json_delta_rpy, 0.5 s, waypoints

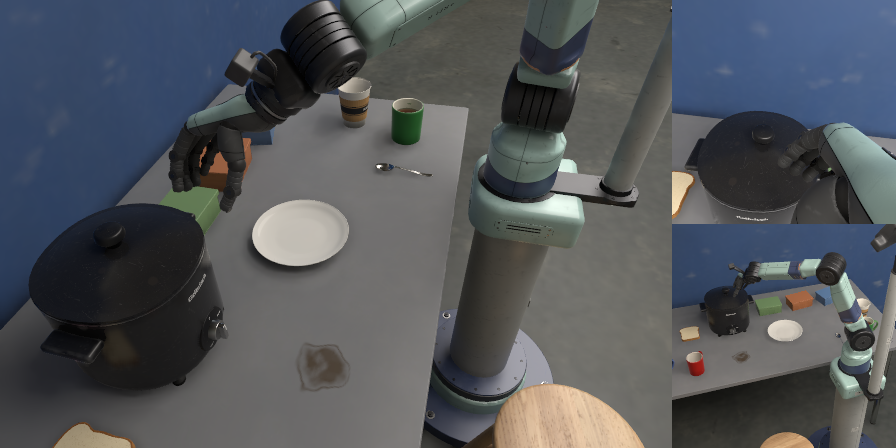R 461 480 318, 17 45 -88, 96 -26 5, 59, tips 15 10 124, 21 84 126, 4 84 125, -12 85 122, -27 86 109. Camera 154 912 705, 22 -71 -67, -96 -26 -3

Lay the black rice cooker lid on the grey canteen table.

{"arm": {"position": {"x": 151.4, "y": 22.8, "z": -31.9}, "rotation": {"roll": -3.9, "pitch": 4.1, "yaw": 15.1}, "thumb": {"thumb_x": 0.7, "thumb_y": 0.4, "thumb_z": 0.2}, "index": {"index_x": 0.0, "index_y": -0.4, "index_z": 0.2}, "middle": {"middle_x": 0.0, "middle_y": 0.2, "middle_z": 0.0}, "ring": {"ring_x": 0.0, "ring_y": -0.2, "ring_z": 0.0}}}
